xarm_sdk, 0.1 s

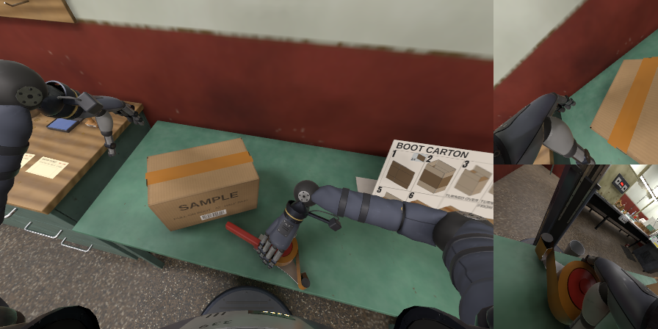R 311 -111 785, 0 0 -100, -77 64 0, 96, tips 15 -31 112, 21 116 117, 4 112 123, -13 112 119, -28 109 99. L 503 315 1102, 0 0 -100, -97 24 0, 96, tips 15 12 123, 21 -105 124, 4 -106 125, -13 -107 122, -28 -105 102. Base. Head 0 52. Camera 125 0 1462, 62 0 -79, 0 -100 0
right.set_servo_cartesian([311.1, -111.4, 784.8, 180.0, 0.0, -130.0])
right.set_gripper_position(850)
right.move_thumb(14.7, -30.6, 112.3)
right.move_index(21.3, 116.3, 116.7)
right.move_middle(3.6, 111.6, 122.7)
right.move_ring(-12.5, 112.0, 119.2)
right.move_little(-27.9, 108.9, 98.6)
left.set_servo_cartesian([502.7, 314.6, 1102.3, -179.9, -0.2, -104.0])
left.set_gripper_position(850)
left.move_thumb(15.4, 12.4, 122.9)
left.move_index(21.5, -105.4, 124.0)
left.move_middle(4.2, -106.5, 125.2)
left.move_ring(-12.5, -107.0, 121.7)
left.move_little(-27.7, -104.7, 102.0)
base.move(0.0, 0.0, 0.0)
head.move(0.0, 52.0)

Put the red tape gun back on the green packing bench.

right.set_servo_cartesian([310.2, -111.4, 788.7, 180.0, 0.0, -129.9])
right.move_thumb(14.8, -30.5, 112.3)
right.move_index(21.3, 116.2, 116.8)
right.move_middle(3.6, 110.9, 122.9)
right.move_ring(-12.5, 112.3, 119.1)
right.move_little(-28.2, 109.7, 98.7)
left.set_servo_cartesian([502.6, 314.6, 1102.3, -179.9, -0.3, -104.0])
left.move_thumb(15.5, 11.7, 123.2)
left.move_index(21.5, -105.5, 124.0)
left.move_middle(4.2, -106.7, 125.2)
left.move_ring(-12.5, -107.2, 121.7)
left.move_little(-27.6, -104.7, 102.1)
base.move(0.0, 0.1, 0.0)
head.move(0.1, 51.9)
